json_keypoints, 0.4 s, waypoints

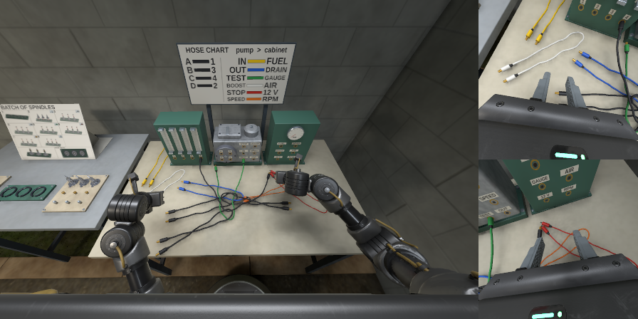R 568 -216 126, 69 -13 -71, -11 -99 7, 57. L 453 342 139, 61 17 -77, 17 -98 -8, 31. Base. Head 0 48. Camera 129 0 717, 67 0 -74, 0 -100 0
{"right": {"points": [485.1, -200.3, 211.1, 572.9, -177.9, 123.5, 564.1, -254.1, 128.9]}, "left": {"points": [379.0, 321.5, 231.2, 457.1, 317.1, 136.7, 448.3, 367.4, 140.9]}, "base": [0.0, 0.0, 0.000], "head": [0.001, 0.838]}

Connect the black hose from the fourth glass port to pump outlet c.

{"right": {"points": [551.7, -146.5, 170.7, 627.9, -139.8, 74.0, 613.1, -193.7, 74.8]}, "left": {"points": [379.2, 321.3, 231.0, 457.3, 316.8, 136.5, 448.5, 367.2, 140.7]}, "base": [-0.1, 0.0, 0.000]}
